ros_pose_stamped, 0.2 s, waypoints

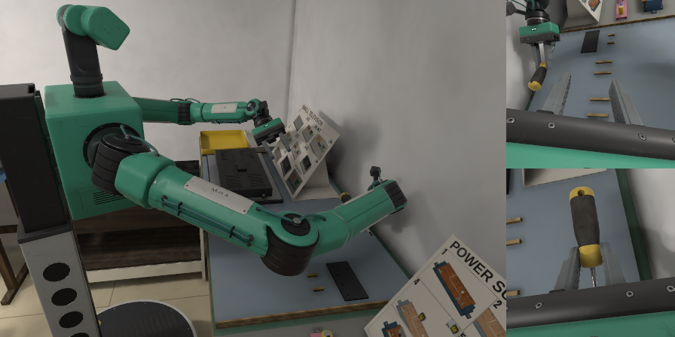R 734 -357 95, 25 68 -69, 94 -34 1, 26. L 590 -123 237, -8 -90 -42, -88 27 -39, 49. Base. Camera -5 -965 684, 45 77 -45, 87 -49 3
right_pose: {position: {x: 0.7341, y: -0.3575, z: 0.0947}, orientation: {x: -0.751, y: -0.530, z: -0.324, w: 0.224}}
right_gripper: {position: 0.0260}
left_pose: {position: {x: 0.5903, y: -0.1226, z: 0.2371}, orientation: {x: 0.415, y: -0.734, z: 0.442, w: 0.306}}
left_gripper: {position: 0.0492}
base: {forward: 0.0000, left: 0.0000, turn_left: 0.000}

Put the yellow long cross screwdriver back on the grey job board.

right_pose: {position: {x: 0.7391, y: -0.3611, z: 0.0558}, orientation: {x: -0.755, y: -0.530, z: -0.317, w: 0.221}}
right_gripper: {position: 0.0003}
left_pose: {position: {x: 0.5898, y: -0.1229, z: 0.2374}, orientation: {x: 0.414, y: -0.734, z: 0.442, w: 0.307}}
base: {forward: 0.0000, left: -0.0001, turn_left: 0.000}
